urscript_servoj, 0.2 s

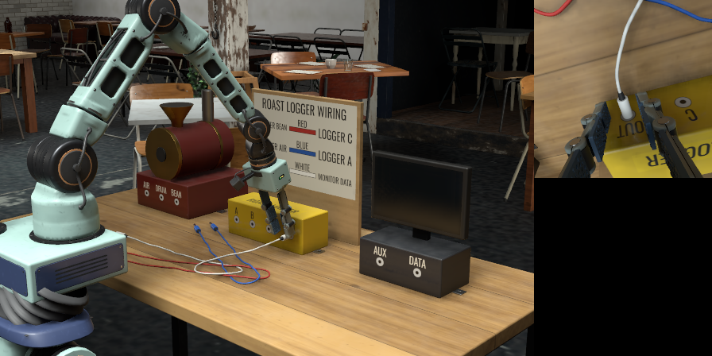R joints 5 33 -8 111 23 19 -31, 570 -94 75, 32 -1 -95, 1 100 -1, 36. Torso joints 344. Base. Camera -808 -1355 680, 70 67 -25, 69 -73 -1
servoj([0.0844, 0.5790, -0.1407, 1.9346, 0.3988, 0.3321, -0.5348])
rq_move(189)
set_torso([0.344])
set_base([0.000, 0.000, 0.0000])

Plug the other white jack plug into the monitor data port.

servoj([0.0794, 0.4756, -0.1301, 2.0140, 0.3722, 0.3570, -0.5634])
set_base([0.000, 0.000, 0.0001])
